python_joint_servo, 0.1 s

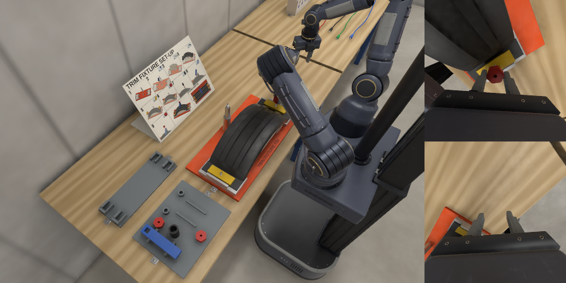R joints 8 11 -5 113 -23 54 -134, 380 -321 172, 0 0 -100, -72 -70 0, 50. L joints -24 58 29 94 -47 59 129, 378 -108 97, 0 0 -100, 77 -64 0, 38. Torso joints 579. Base. Camera 66 834 1046, 35 -48 -80, -81 -58 -1
right.servo_j([0.139, 0.198, -0.087, 1.964, -0.400, 0.941, -2.333])
right.gripper.move(0.050)
left.servo_j([-0.419, 1.005, 0.513, 1.640, -0.824, 1.032, 2.254])
left.gripper.move(0.038)
torso.move(0.579)
base.move(0.000, 0.000, 0.000)

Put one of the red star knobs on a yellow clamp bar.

left.servo_j([-0.418, 1.013, 0.505, 1.645, -0.831, 1.018, 2.258])
left.gripper.move(0.028)
